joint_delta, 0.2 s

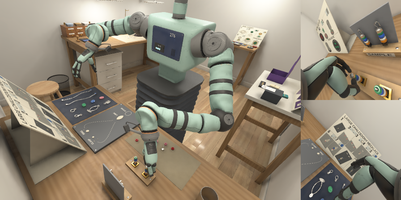R joints 43 66 -37 136 79 -108 103, 413 -217 219, 0 0 -100, 100 0 0, 81, tips 13 -10 103, 18 89 104, 3 90 105. L joints 29 37 -35 102 58 -135 147, 468 287 55, 0 0 -100, -49 -87 0, 11, tips 15 -23 90, 15 -56 92, 6 -37 62. Torso joints 303. Base. Camera 727 472 582, -63 -52 -57, -69 72 10

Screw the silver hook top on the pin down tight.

Rt500500500 L500501498500499502496499t500497501i500502500m500500500
